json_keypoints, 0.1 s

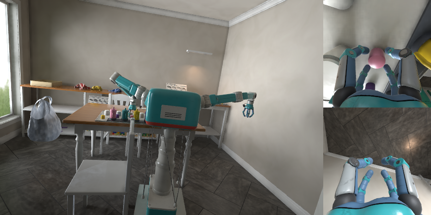R 306 -802 193, -1 1 -100, 95 -32 -1, 31, tips 0 -22 123, 22 0 123, 0 22 123, -22 0 123. L 393 385 35, 1 0 -100, -44 -90 0, 52, tips 0 32 123, 32 0 123, 0 -33 123, -32 0 123. Base. Camera -1401 133 509, 98 -3 -19, -1 -99 12
{"right": {"points": [307.0, -803.3, 313.0, 281.6, -794.1, 193.3, 330.0, -810.5, 192.7], "thumb": [0.0, -22.3, 122.9], "index": [21.8, 0.0, 122.9], "middle": [0.0, 22.2, 123.2], "ring": [-22.2, 0.0, 122.9]}, "left": {"points": [392.1, 384.7, 155.1, 377.1, 352.3, 35.0, 408.5, 416.8, 35.2], "thumb": [0.0, 32.2, 123.3], "index": [32.1, 0.0, 123.0], "middle": [0.0, -32.9, 122.8], "ring": [-32.0, 0.0, 123.2]}, "base": [0.0, 0.0, 0.000]}

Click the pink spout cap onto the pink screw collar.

{"right": {"points": [307.0, -803.3, 312.9, 281.7, -794.1, 193.2, 330.1, -810.5, 192.6], "middle": [0.0, 21.5, 123.1], "ring": [-21.5, 0.0, 122.8]}, "left": {"points": [392.1, 384.7, 155.3, 378.8, 355.5, 35.3, 407.0, 413.5, 35.4], "thumb": [0.0, 27.2, 123.3], "index": [27.3, 0.0, 123.0], "middle": [0.0, -28.9, 122.8], "ring": [-27.0, 0.0, 123.2]}, "base": [0.1, 0.0, 0.000]}
